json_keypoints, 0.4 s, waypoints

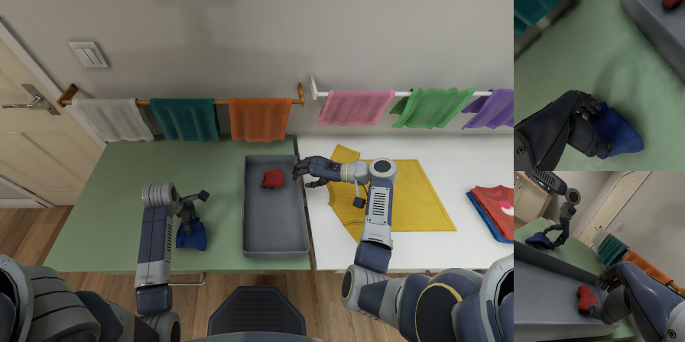R 486 -154 953, 17 44 -88, 33 82 47, 37, tips 15 21 124, 21 73 125, 4 73 125, -13 73 122, -28 76 109. L 372 231 850, -43 -7 -90, -89 -14 44, 63, tips 15 -9 125, 21 -88 126, 4 -87 125, -13 -86 121, -27 -88 109. Base. Head 0 55. Camera 105 0 1559, 57 0 -82, 0 -100 0
{"right": {"points": [465.1, -206.7, 1058.7, 476.4, -177.7, 939.4, 494.9, -131.0, 966.1], "thumb": [14.8, 20.9, 124.4], "index": [21.2, 72.9, 125.2], "middle": [3.9, 72.6, 125.1], "ring": [-12.7, 73.1, 121.7], "little": [-27.7, 75.6, 109.3]}, "left": {"points": [424.1, 239.9, 957.5, 335.7, 225.4, 867.6, 409.1, 237.3, 831.5], "thumb": [15.4, -9.5, 124.5], "index": [20.7, -87.6, 125.6], "middle": [4.3, -86.7, 125.5], "ring": [-12.8, -86.2, 121.5], "little": [-27.4, -88.4, 109.3]}, "base": [0.0, 0.0, 0.000], "head": [0.000, 0.961]}

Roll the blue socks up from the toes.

{"right": {"points": [465.6, -206.8, 1058.6, 476.9, -177.9, 939.2, 495.5, -131.0, 965.9], "thumb": [14.9, 20.8, 124.4], "index": [21.1, 72.2, 125.1], "middle": [4.0, 72.6, 125.1], "ring": [-12.6, 73.2, 121.7], "little": [-27.6, 75.0, 109.3]}, "left": {"points": [438.8, 242.3, 953.1, 349.9, 227.7, 866.5, 409.7, 237.6, 831.7], "thumb": [15.4, -16.7, 124.2], "index": [20.7, -79.6, 125.7], "middle": [4.3, -79.5, 125.2], "ring": [-12.8, -78.5, 121.5], "little": [-27.3, -82.4, 109.6]}, "base": [0.0, 0.1, 0.000]}
